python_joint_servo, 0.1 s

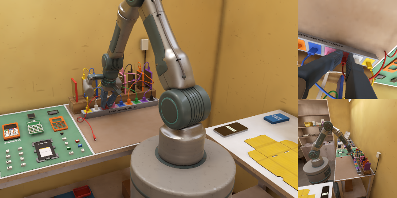R joints -29 30 118 7 12 -1, 509 270 52, 27 18 -94, -40 92 6, 14. Torso joints 171. Base. Camera -764 212 622, 91 -11 -39, -11 -99 3
arm.servo_j([-0.501, 0.525, 2.068, 0.125, 0.216, -0.016])
arm.gripper.move(0.014)
torso.move(0.171)
base.move(0.000, 0.000, 0.000)

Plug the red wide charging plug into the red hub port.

arm.servo_j([-0.500, 0.550, 2.064, 0.148, 0.200, -0.040])
arm.gripper.move(0.000)
